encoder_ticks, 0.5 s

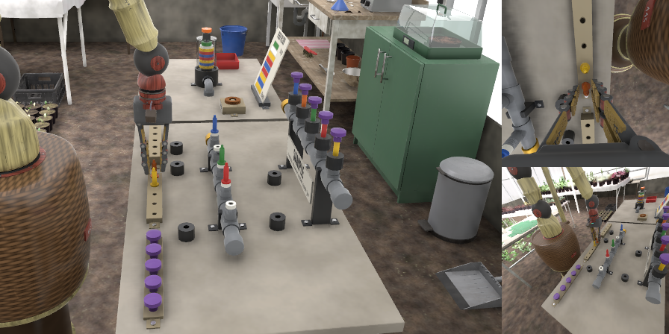R joints -29 -2 44 118 0 21 -67, 342 173 52, -1 -1 -100, -100 -10 1, 26. Torso joints 249. Camera 505 -1079 697, 6 89 -46, 100 -5 4
1719,2023,2546,3387,2051,2290,1286,26,249

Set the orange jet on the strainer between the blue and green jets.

1720,2027,2551,3384,2051,2283,1285,7,249
